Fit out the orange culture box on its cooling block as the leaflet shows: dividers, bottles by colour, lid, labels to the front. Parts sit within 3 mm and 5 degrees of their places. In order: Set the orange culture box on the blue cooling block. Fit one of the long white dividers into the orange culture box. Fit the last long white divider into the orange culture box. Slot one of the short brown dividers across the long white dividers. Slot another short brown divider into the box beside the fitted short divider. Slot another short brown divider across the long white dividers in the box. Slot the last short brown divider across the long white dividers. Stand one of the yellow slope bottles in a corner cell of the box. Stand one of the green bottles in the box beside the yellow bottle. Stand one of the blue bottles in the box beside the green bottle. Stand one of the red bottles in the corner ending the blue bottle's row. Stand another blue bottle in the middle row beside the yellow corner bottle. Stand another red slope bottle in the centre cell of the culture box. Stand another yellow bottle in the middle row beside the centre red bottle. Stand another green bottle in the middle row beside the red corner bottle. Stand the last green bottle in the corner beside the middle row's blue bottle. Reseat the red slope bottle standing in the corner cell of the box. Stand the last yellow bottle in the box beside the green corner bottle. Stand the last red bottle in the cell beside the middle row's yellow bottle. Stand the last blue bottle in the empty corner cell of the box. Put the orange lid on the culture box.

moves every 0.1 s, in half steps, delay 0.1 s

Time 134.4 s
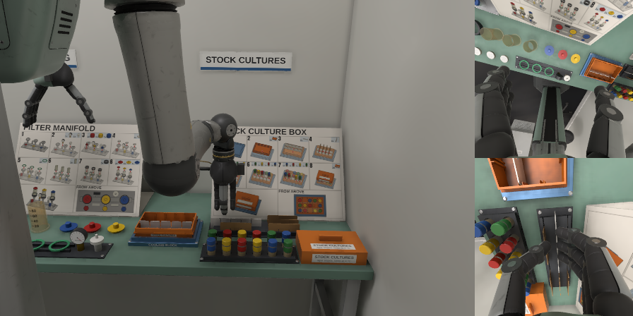C519 R495615477500600500502500600007t500487645i523512647m500511647r477512646e473554393 L385552476499600499598501518126t500576645i523426647m500426647r477426647e323456446

R530522504500502500500
R511532499
R501532498
R498524499e482498520
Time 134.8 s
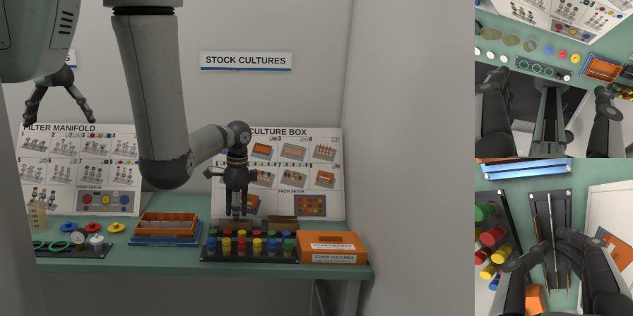C519 R501621478499600500503500600007t500487645i523512647m500511647r477512646e470554399 L385551476499600500598501518126t500576645i523426647m500426647r477426647e323455446

R501514498
hold
R499498498
hold
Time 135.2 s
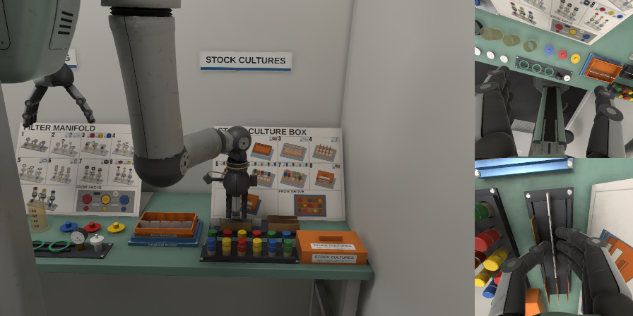C519 R501624479500600500503500600007t500487645i523512647m500511647r477512646e467554401 L385551476499600499598501518126t500576645i523426647m500426647r477426647e323456446

hold
hold
R499498498500502500500t500503500i500496500m500496500r500497500
Rt500505500i500495500m500495500r500495500
R501498498500502500500i500495500m500495500
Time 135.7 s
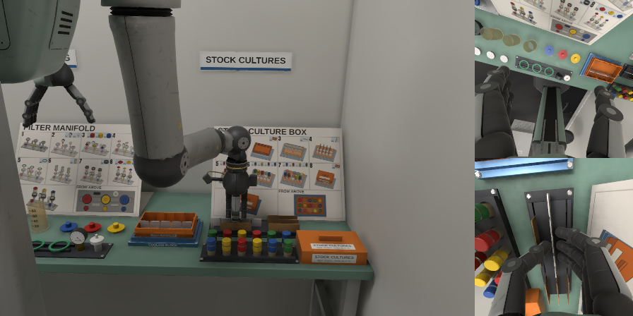C519 R501623479500600500503500600006t500487645i523511647m500511647r477512646e467554401 L385551476499600499598501518126t500576645i523426647m500426647r477426647e323455446

R501496498t500505500i500495500m500495500r500495500
R499482498t500501500i500499500m500499500r500499500
R496466499t500504498i500498499m500498499r500499499
R498450499t500508496i500497498m500496498r500497498
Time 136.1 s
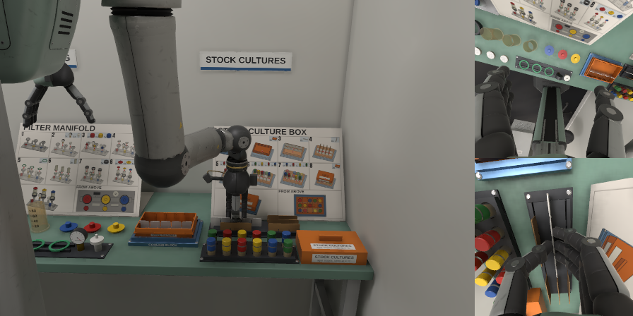C519 R501622478499600500504500600000t500490645i523507647m500507647r477508647e468554401 L385551476499600499598501518126t500576645i523426647m500426647r477426647e323456446

R497440497t500510495i500495497m500494497r500495498
R484448498
R466462495t500510495i500495498r500495498
R437480495503500503500
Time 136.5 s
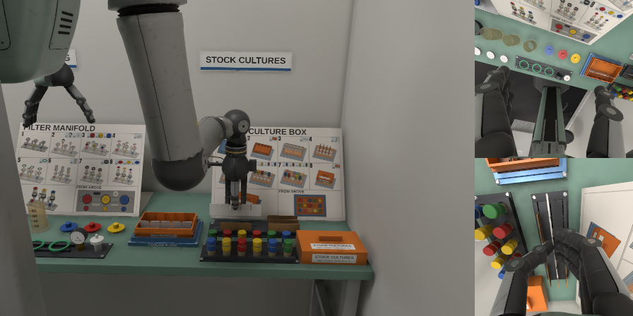C519 R500611479500600500504500600000t500492644i523506646m500506647r477507646e477554397 L385551476499600499598501518126t500576645i523426647m500426647r477426647e323456446

R410492493507500504500t500509496m500494498
R396498491507500504500
R393498490509498505500
R388498491509498505500
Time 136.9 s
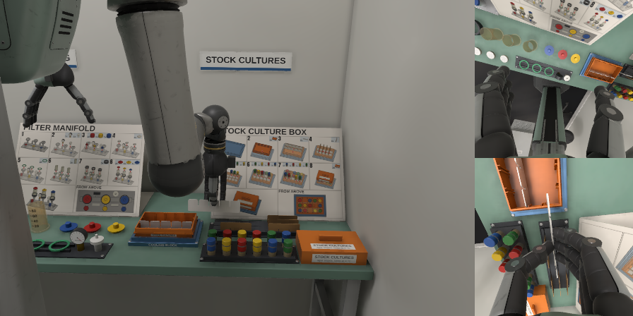C519 R483609477498600503504497600000t500492644i523506646m500506647r477507646e475554392 L385551476499600499598501518126t500576645i523426647m500426647r477426647e323456446

R393498490509500505500
R405498492507500504500
R419500493
R448508493502500501500
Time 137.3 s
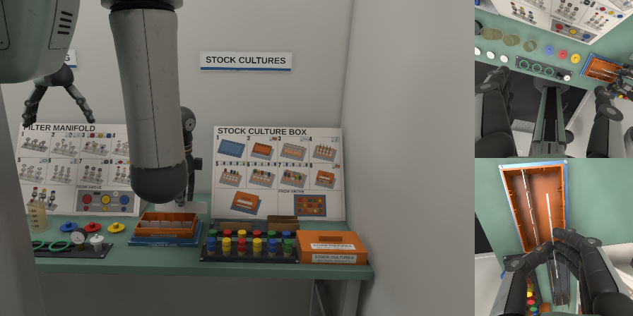C519 R460609476495599510504490599000t500492644i523506646m500506647r477507646e469555387 L385551476499600499598501518126t500576645i523426647m500426647r477426647e323456446

R474512495
R488508497
hold
hold
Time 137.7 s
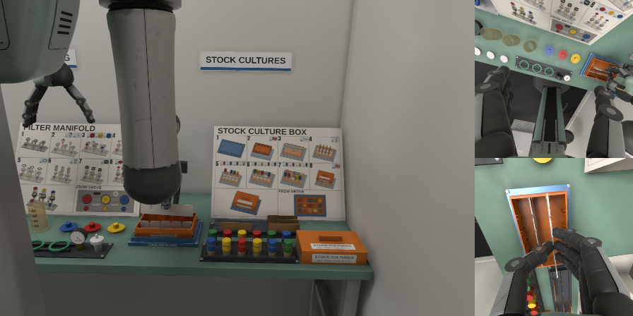C519 R452611475495599510504490599000t500492644i523506646m500506647r477507646e466555386 L385551476499600499598501518126t500576645i523426647m500426647r477426647e324456446

hold
R502498499
R502498499501502502500
R502504499
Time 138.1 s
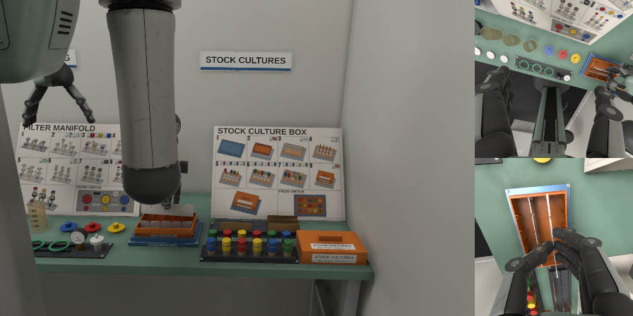C519 R453611476494599511504490599000t500492644i523506646m500506647r477507646e466555386 L385551476499600499598501518126t500576645i523426647m500426647r477426647e323456446

R501512498
R502512499
R503508497
R502508499502502494500e501500513
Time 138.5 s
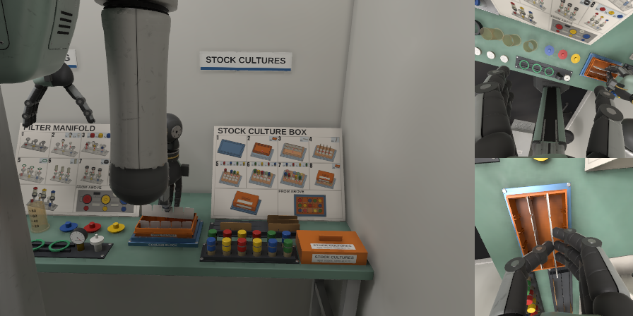C519 R453613476493599511505489599000t500492644i523506646m500506647r477507646e461555385 L385551476499600499598501518126t500576645i523426647m500426647r477426647e323456446

R499510498500502492500e510500515
R496516499500500492500
R496524499500500492500
R494526498
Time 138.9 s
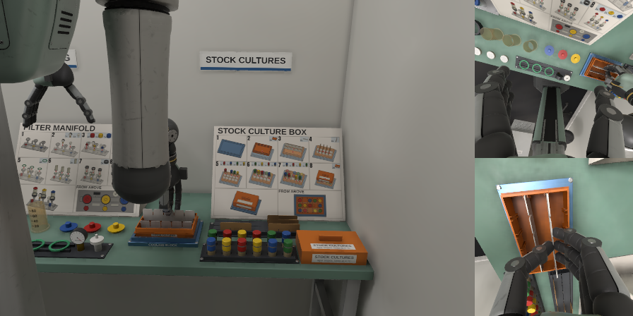C519 R453616476499599511505489599000t500492644i523506646m500506647r477507646e462555386 L385551476499600499598501518126t500576645i523426647m500426647r477426647e323455446

R499524498
R499514498
hold
hold
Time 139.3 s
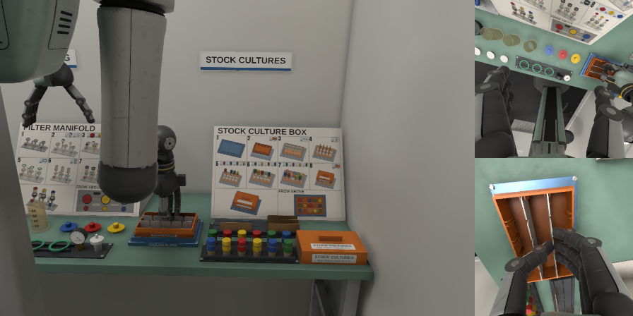C519 R452621476500599511505489599000t500492644i523506646m500506647r477507646e457554386 L385551476499600499598501518126t500576645i523426647m500426647r477426647e323456446

hold
R501498498500498500500t500505498i500498499m500497498r500498499
R501498498500496500500t500499500i500499500m500499500r500499500
Ri500501500m500501500r500501500
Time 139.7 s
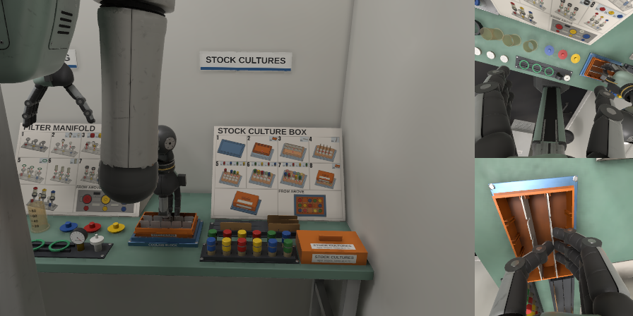C519 R452621476500599511504489599000t500491644i523506646m500506647r477507646e457554386 L385551476499600499598501518126t500576645i523426647m500426647r477426647e323456446

Rt500499500m500501500r500501500
Ri500501500m500501500r500502500
R499496498t500499500i500502500m500502500r500502500
R501484498t500497500i500503500m500503500r500503500
R504470499r500502500
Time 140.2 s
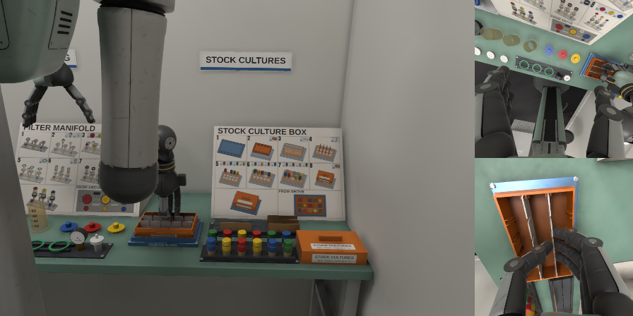C519 R452620476500599511503489599001t500490645i523508647m500508647r477509646e457554386 L385551476499600499598501518126t500576645i523426647m500426647r477426647e323456446

R518468501i500503500m500503500
R537474502r500501500
R567484505498500499500r500501500
R593494508496500501500
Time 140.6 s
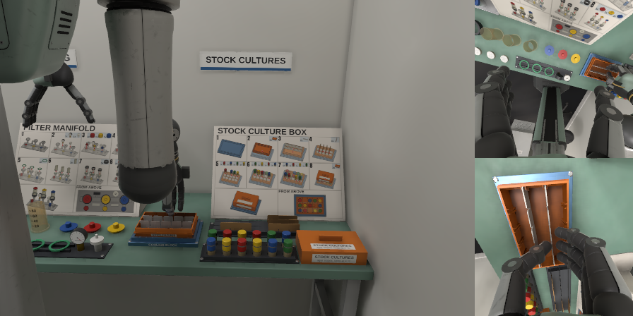C519 R456615476500599511503489599006t500487645i523511647m500511647r477511646e465555387 L385551476499600499598501518126t500576645i523426647m500426647r477426647e323456446

R606498509496500501500
R607498510496500501500
R610498508496500499500
R610498508494500498500
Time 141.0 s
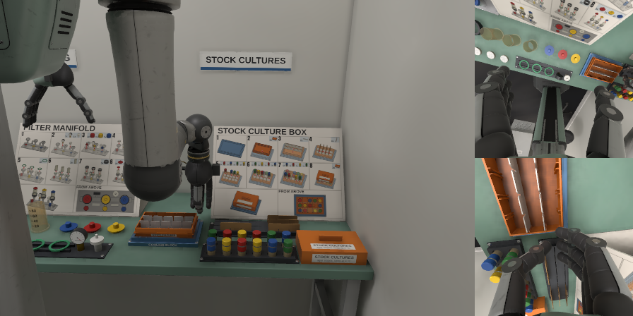C519 R478614478499600508503492600007t500487645i523511647m500512647r477511646e466555390 L385551476499600499598501518126t500576645i523426647m500426647r477426647e323456446

R610498508
R612498509496500499500
R610498508494500498500
R609496510494500500500
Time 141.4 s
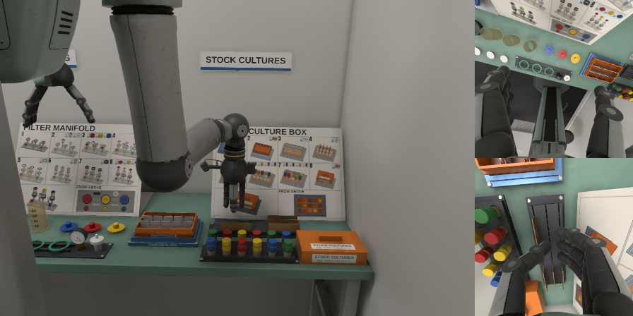C519 R503614481499600504503496600007t500487645i523512647m500512647r477511646e470554398 L385551476499600500598501518126t500576645i523426647m500426647r477426647e323456446

R609496510496500501500
R606498509496500499500
R588502506
R563508504
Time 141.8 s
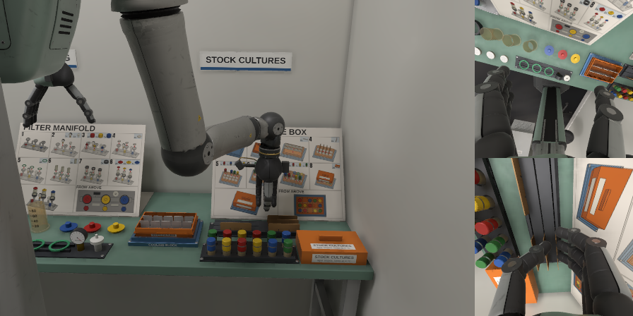C519 R526615483499600500503500600007t500487645i523512647m500512647r477511646e479551410 L385551476499600499598501518126t500576645i523426647m500426647r477426647e323455446

R534516499e510486532
R513520499
R501516498
hold
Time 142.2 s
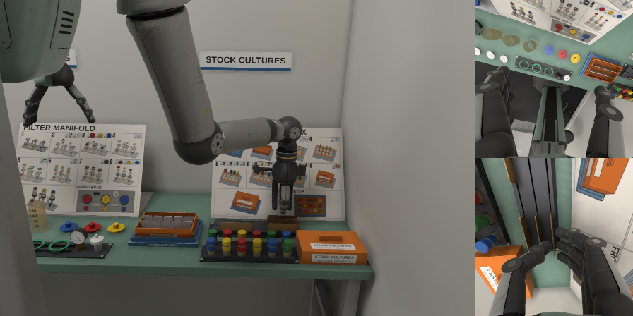C519 R536618484499600500503500600007t500487645i523512647m500512647r477511646e482548417 L385551476499600500598501518126t500576645i523426647m500426647r477426647e323455446

hold
hold
R499506498
R499514498
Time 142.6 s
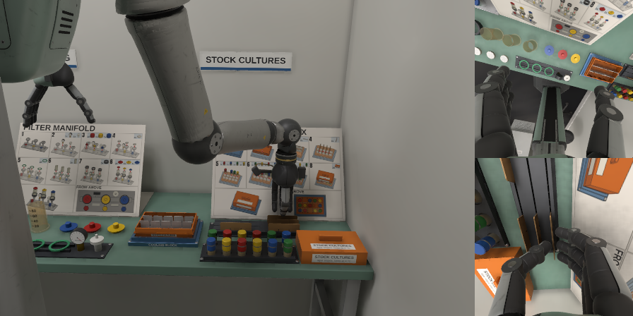C519 R536619484499600500503500600007t500487645i523512647m500512647r477511646e482548417 L385551476499600499598501518126t500576645i523426647m500426647r477426647e323455446

R499518498
R498516499
hold
R499500498
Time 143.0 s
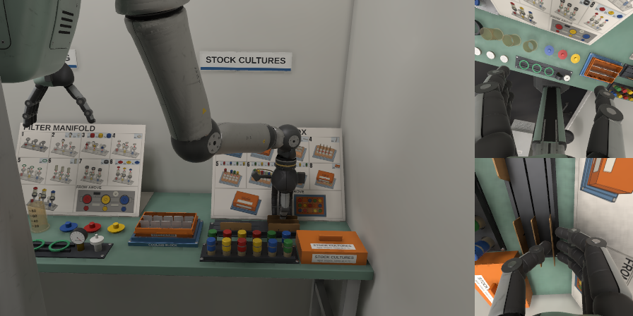C519 R536624484499600500503500600007t500487645i523512647m500512647r477511646e481547418 L385551476499600499598501518126t500576645i523426647m500426647r477426647e323455446

hold
hold
Rt500501500i500498500m500497500r500499500
R499496498500502500500t500505500i500495500m500494500r500496500
hold
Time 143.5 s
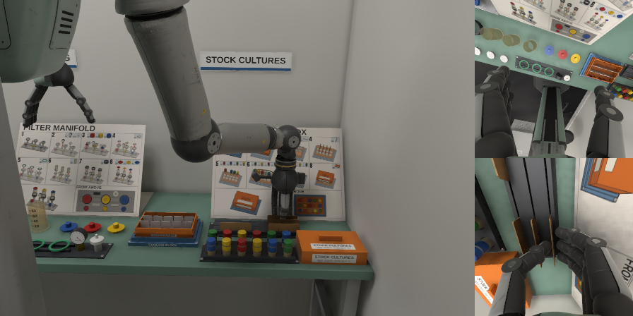C519 R536624484499600500503500600007t500487645i523511647m500511647r477511646e481547418 L385551476499600499598501518126t500576645i523426647m500426647r477426647e323455446

Ri500495500m500494499r500496500
R499484498t500505500i500496500r500495500
R499468498t500502499i500499500m500498499r500499500
R499452498t500506497i500498498m500496498r500498499
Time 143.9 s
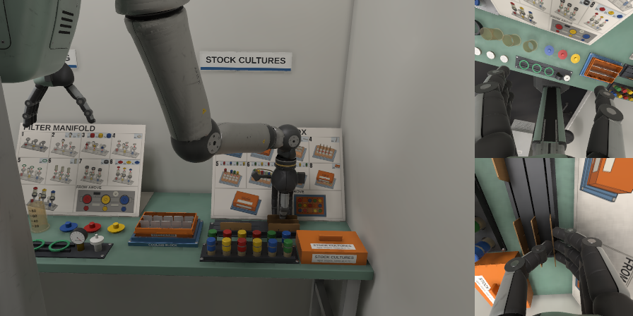C519 R536623484499600500504500600000t500490645i523507647m500507647r477507647e481547418 L385551476499600499598501518126t500576645i523426647m500426647r477426647e323455446

R497442497t500510494i500496497m500494497r500497497
R487446496i500495497r500496497
R471458494500496500500t500510495i500495498m500493497r500495498
R447476489502482501500
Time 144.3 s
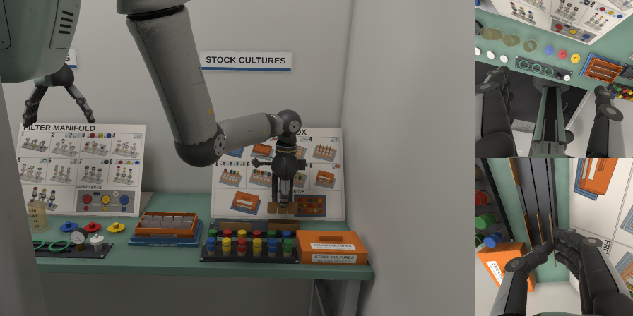C519 R535612484500600500504500600000t500492644i523506646m500506647r477507646e484548414 L385551476499600499598501518126t500576645i523426647m500426647r477426647e323455446

R425490487501468502500
R417498485503454503500
R419498485503446505500
R423498486503442505500
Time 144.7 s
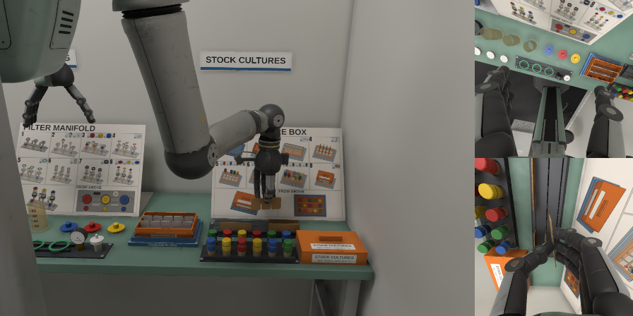C519 R521609482499600501481498598000t500492644i523506646m500506647r477507646e479552404 L385551476499600499598501518126t500576645i523426647m500426647r477426647e323455446

R427498487503440505500
R427500485502440507500
R425498485500442506500
R425498487500442506500
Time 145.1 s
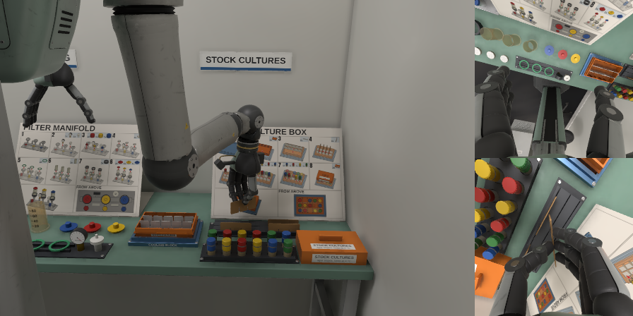C519 R505609479494600501441495581000t500492644i523506646m500506647r477507646e471554397 L385551476499600499598501518126t500576645i523426647m500426647r477426647e324455446

R425498487500440506500
R425498487500440506500
R425498487498442506500e487502488
R423498486498442506500
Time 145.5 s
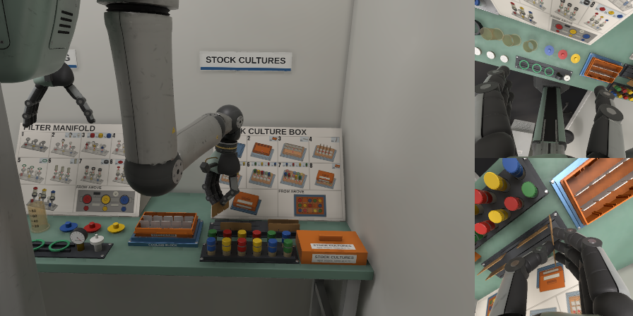C519 R488609476490599498412492547000t500492644i523506646m500506647r477507646e464555393 L385551476499600499598501518126t500576645i523426647m500426647r477426647e324455446

R421498486498444506500
R421498486497458503500
R425500487498474501500
R449506490499488502500
